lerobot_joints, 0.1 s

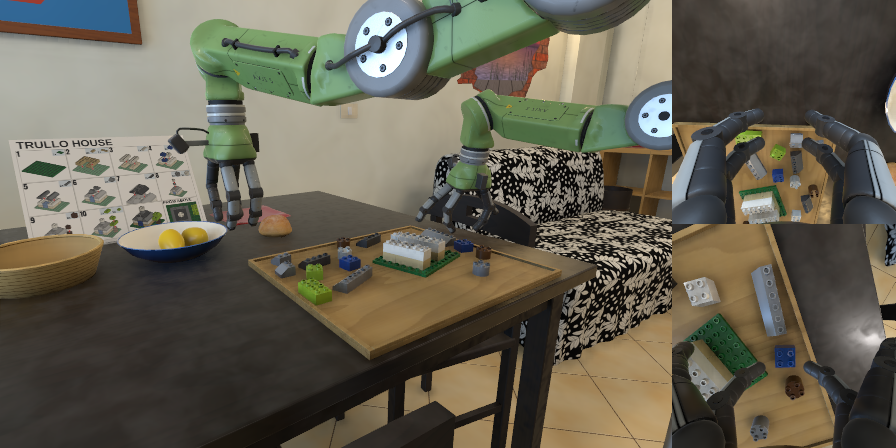R joints -5 -36 57 78 141 107 -101, 426 -188 70, 18 -6 -98, -32 -95 0, 126, tips 18 -98 131, 18 104 128, -18 31 146, -18 -31 146. L joints 19 -17 77 42 135 128 -63, 481 332 151, 0 -1 -100, 100 1 0, 45, tips 18 30 147, 18 -30 147, -18 -31 146, -18 30 147. Torso joints 741. Base. Camera -137 540 303, 80 -54 -26, -56 -83 -1
{"right_j1.pos": -4.7, "right_j2.pos": -36.3, "right_j3.pos": 56.7, "right_j4.pos": 78.3, "right_j5.pos": 141.5, "right_j6.pos": 107.2, "right_j7.pos": -101.0, "right_grip.pos": 100, "right_thumb_x.pos": 18.3, "right_thumb_y.pos": -98.3, "right_thumb_z.pos": 130.6, "right_index_x.pos": 18.4, "right_index_y.pos": 103.7, "right_index_z.pos": 128.2, "right_middle_x.pos": -18.4, "right_middle_y.pos": 31.3, "right_middle_z.pos": 146.3, "right_ring_x.pos": -18.4, "right_ring_y.pos": -31.0, "right_ring_z.pos": 146.4, "left_j1.pos": 18.8, "left_j2.pos": -17.1, "left_j3.pos": 77.4, "left_j4.pos": 41.7, "left_j5.pos": 135.0, "left_j6.pos": 127.6, "left_j7.pos": -63.5, "left_grip.pos": 36, "left_thumb_x.pos": 18.5, "left_thumb_y.pos": 30.4, "left_thumb_z.pos": 146.7, "left_index_x.pos": 18.4, "left_index_y.pos": -30.4, "left_index_z.pos": 146.8, "left_middle_x.pos": -18.4, "left_middle_y.pos": -30.5, "left_middle_z.pos": 146.2, "left_ring_x.pos": -18.4, "left_ring_y.pos": 30.2, "left_ring_z.pos": 146.7, "t1.pos": 741.3, "forward.pos": 0.0, "left.pos": 0.0, "turn_left.pos": 0.0}

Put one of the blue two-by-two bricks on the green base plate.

{"right_j1.pos": -4.8, "right_j2.pos": -36.3, "right_j3.pos": 56.3, "right_j4.pos": 78.2, "right_j5.pos": 141.7, "right_j6.pos": 106.7, "right_j7.pos": -100.8, "right_grip.pos": 100, "right_thumb_x.pos": 18.3, "right_thumb_y.pos": -98.3, "right_thumb_z.pos": 130.6, "right_index_x.pos": 18.4, "right_index_y.pos": 103.1, "right_index_z.pos": 128.0, "right_middle_x.pos": -18.4, "right_middle_y.pos": 31.5, "right_middle_z.pos": 146.3, "right_ring_x.pos": -18.4, "right_ring_y.pos": -30.4, "right_ring_z.pos": 145.7, "left_j1.pos": 18.7, "left_j2.pos": -16.9, "left_j3.pos": 77.3, "left_j4.pos": 41.6, "left_j5.pos": 134.9, "left_j6.pos": 127.4, "left_j7.pos": -63.4, "left_grip.pos": 36, "left_thumb_x.pos": 18.5, "left_thumb_y.pos": 30.1, "left_thumb_z.pos": 146.4, "left_index_x.pos": 18.4, "left_index_y.pos": -30.0, "left_index_z.pos": 146.4, "left_middle_x.pos": -18.4, "left_middle_y.pos": -31.1, "left_middle_z.pos": 146.6, "left_ring_x.pos": -18.4, "left_ring_y.pos": 30.1, "left_ring_z.pos": 146.1, "t1.pos": 741.3, "forward.pos": 0.0, "left.pos": 0.1, "turn_left.pos": 0.0}
